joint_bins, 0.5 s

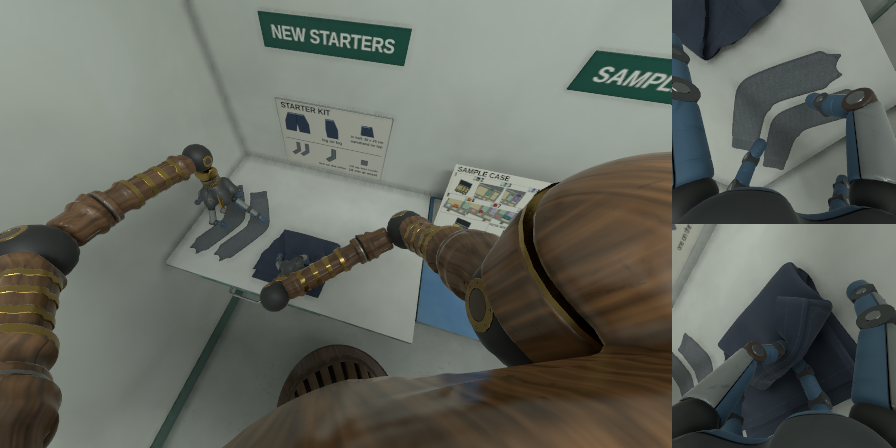R joints 28 46 -120 105 6 -111 -50, 516 -73 852, 54 -44 -72, -56 45 -70, 3, tips 0 -4 178, 116 0 177, 2 18 174, -116 0 177. L joints 27 73 -99 68 77 -76 6, 795 144 949, 0 0 -100, -78 63 0, 89, tips 0 54 179, 146 0 157, 0 -55 179, -146 0 157. Torso joints 506. Base. Head -22 56. Camera 104 -26 1738, 51 -21 -83, -38 -93 0

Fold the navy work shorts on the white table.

125 125 130 129 129 125 129 0 128 128 128 128 128 128 128 128 128 128 128 128 128 128 128 128 128 128 128 117 128 128 128 128 128 128 128 128 128 128 128 128 128 128 128 128 128 128
